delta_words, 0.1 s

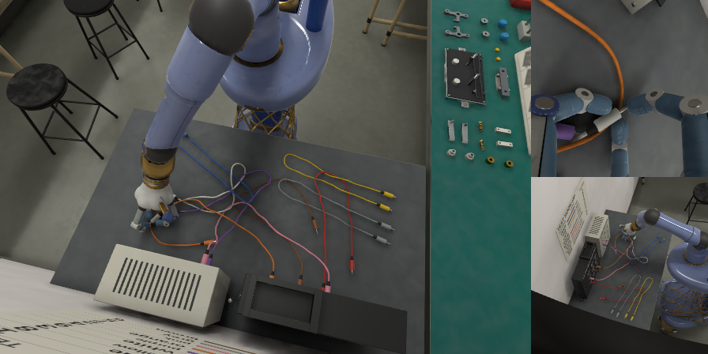R -291 802 204, -27 83 -48, -96 -27 8, 19, tips 0 -18 133, 15 9 132, -15 9 132. Base. Camera 809, 2 92 39, 100 -2 0

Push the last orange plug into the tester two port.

R right 4 away 5 tipaway 0 open 1t500500500i499500500m499499501 B500500500
